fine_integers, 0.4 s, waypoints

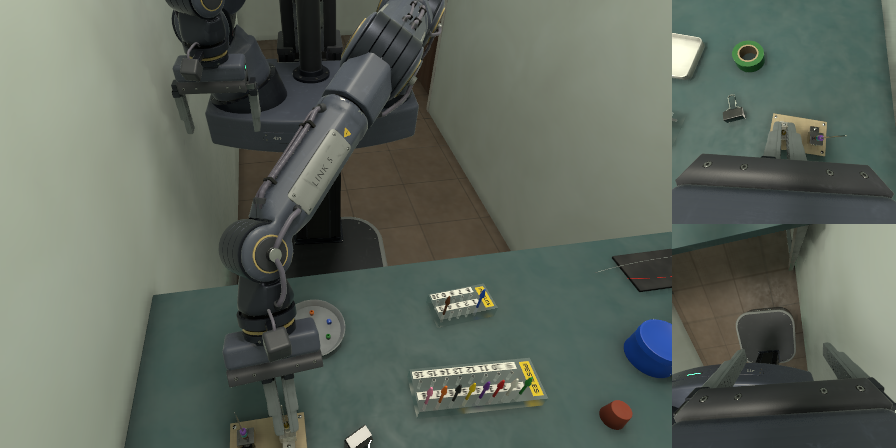R 261 -165 187, 0 0 -100, 0 -100 0, 110. L 740 -55 54, 57 9 -82, 17 -99 0, 7. Camera 936 -3 599, -70 5 -71, 7 100 0
26053,-16535,18693,31407,-2,-29,11000,74000,-5479,5405,-29410,-2480,-9304,695

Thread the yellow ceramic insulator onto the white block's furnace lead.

26048,-16543,18687,31405,-2,-15,11000,74010,-5527,5190,-29413,-2481,-9294,2194
